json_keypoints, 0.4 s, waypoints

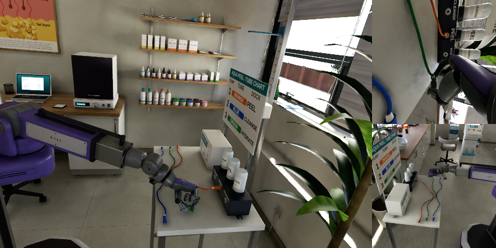R 575 -516 912, -1 -71 -71, 100 0 0, 0, tips 17 37 103, 21 59 104, 7 32 69, -8 28 63, -17 31 56. Base. Camera 172 -1052 1523, 50 79 -37, 86 -50 9
{"arm": {"points": [576.0, -431.3, 997.3, 565.3, -516.1, 912.5, 585.3, -516.2, 912.5], "thumb": [17.3, 36.7, 103.3], "index": [20.5, 59.2, 104.1], "middle": [6.6, 32.5, 69.5], "ring": [-7.6, 28.1, 63.1], "little": [-16.8, 30.9, 55.5]}, "base": [0.0, 0.0, 0.000]}

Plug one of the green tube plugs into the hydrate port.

{"arm": {"points": [575.3, -437.1, 1005.4, 591.9, -520.4, 920.1, 610.9, -514.2, 920.1], "thumb": [20.3, 56.7, 90.3], "index": [22.5, 41.7, 91.5], "middle": [6.6, 32.3, 69.4], "ring": [-7.8, 28.2, 62.5], "little": [-16.6, 31.0, 56.4]}, "base": [-0.1, -0.1, 0.000]}
